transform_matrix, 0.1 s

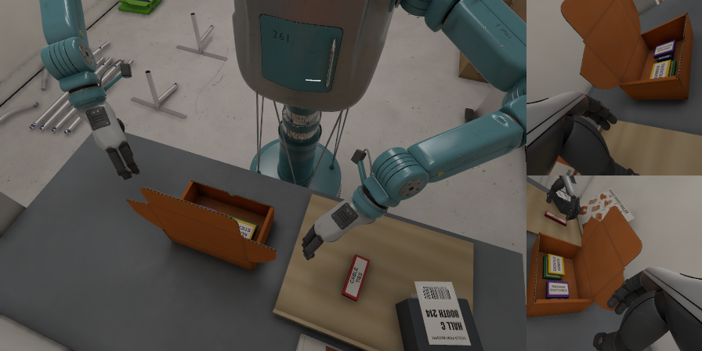R 537 -260 963, 7 7 -100, 71 70 10, 40, tips 15 19 124, 21 74 125, 4 74 125. L 531 190 875, 0 0 -100, -78 63 0, 77, tips 15 0 124, 21 -93 126, 4 -93 126. Base. Camera 784 156 1499, -49 -20 -85, -34 94 -3
right matrix: -0.699 0.711 0.071 0.537 0.715 0.696 0.070 -0.260 0.001 0.100 -0.995 0.963; gripper: 0.040; thumb: 0.015 0.019 0.124; index: 0.021 0.074 0.125; middle: 0.004 0.074 0.125
left matrix: -0.627 -0.779 -0.003 0.531 -0.779 0.627 0.001 0.190 0.001 0.003 -1.000 0.875; gripper: 0.077; thumb: 0.015 0.000 0.124; index: 0.021 -0.093 0.126; middle: 0.004 -0.093 0.126
base: 0.000 0.000 0.000

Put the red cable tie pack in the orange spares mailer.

right matrix: -0.700 0.711 0.071 0.537 0.715 0.696 0.070 -0.260 0.001 0.099 -0.995 0.963; middle: 0.004 0.075 0.125
left matrix: -0.747 -0.664 -0.003 0.536 -0.664 0.747 0.002 0.205 0.001 0.003 -1.000 0.874; thumb: 0.015 -0.001 0.124; index: 0.021 -0.093 0.125
